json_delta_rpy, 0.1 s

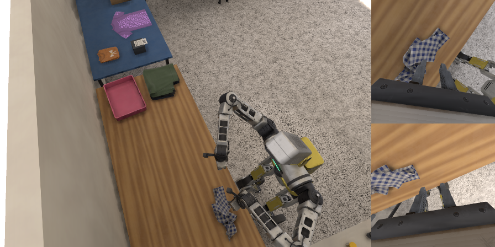R 376 -151 971, 0 0 -100, -21 -98 0, 33. L 384 66 961, 13 -32 -94, -92 -38 0, 32. Base. Camera 682 345 2393, -13 -51 -85, -94 33 -5

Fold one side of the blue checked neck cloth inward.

{"left": {"position": {"x": -0.4, "y": -1.7, "z": -10.0}, "rotation": {"roll": 0.8, "pitch": 0.3, "yaw": 0.0}}}
